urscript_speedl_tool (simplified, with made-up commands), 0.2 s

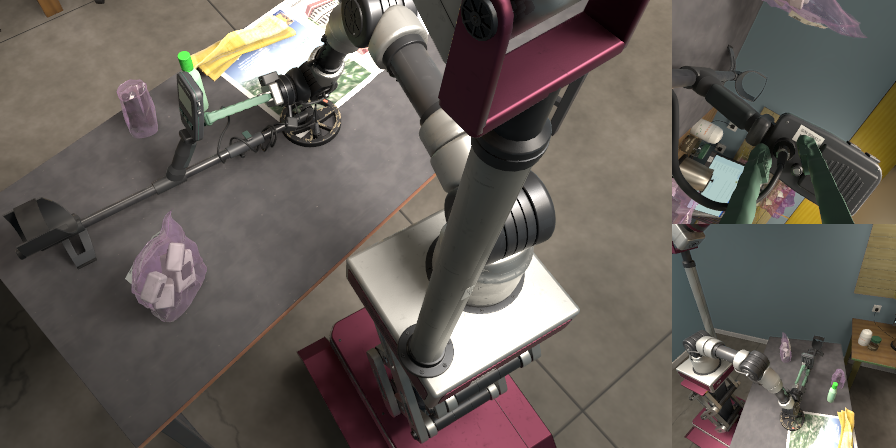R -265 961 781, -85 -11 -52, 43 -72 -54, 28. Camera 1142, 0 88 48, 100 0 0

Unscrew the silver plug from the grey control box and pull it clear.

speedl(in_tool([-0.004, 0.000, -0.003, 0.02, 0.03, 1.91]), a=5)
rq_move(91)
